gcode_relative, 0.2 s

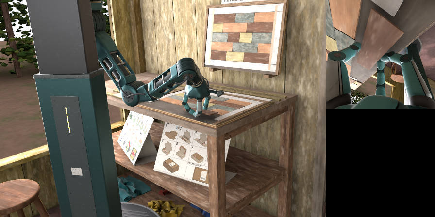R 97 -417 30, 28 19 -94, -82 56 -13, 34, tips 0 -60 155, 7 4 145, -7 4 145. Base. Camera -1157 -704 452, 91 31 -29, 30 -95 -8

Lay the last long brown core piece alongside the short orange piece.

G91 G1 X-0.6 Y0.6 Z-0.7 A0.0 B0.0 C0.0 S19.1
